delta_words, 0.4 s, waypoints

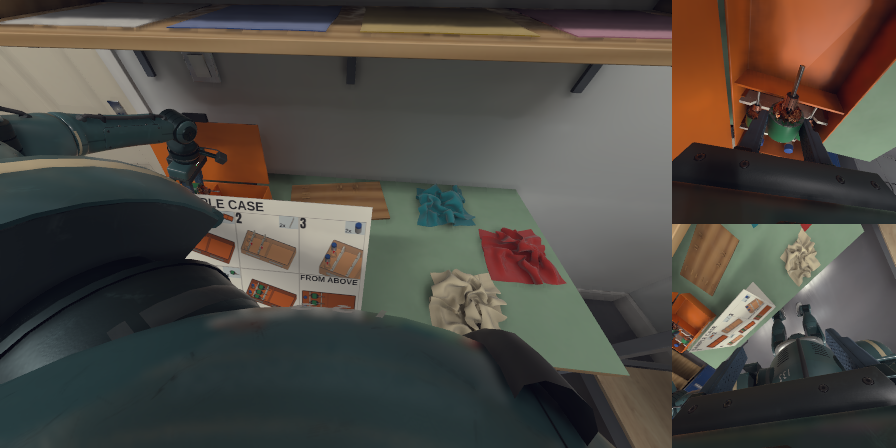R 128 -29 148, 0 100 0, 82 0 -57, 110. L -427 454 520, -29 96 6, -7 4 -100, 43. Base. Head 35 50. Camera 573, 0 77 64, 100 0 0

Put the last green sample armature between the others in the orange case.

R near 1 L left 80 down 13 away 4 tipnear 3 cw 1 close 10 B500500500 E499500
